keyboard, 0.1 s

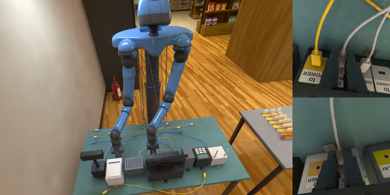R -272 1145 605, 4 93 -36, 99 0 10, 14. L 5 1145 634, 5 93 -36, 99 -1 11, 14. Base. Camera 1195, -3 64 77, 100 5 0

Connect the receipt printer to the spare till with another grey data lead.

R> d1 f1 s5 x14 L> f1 s5 x14
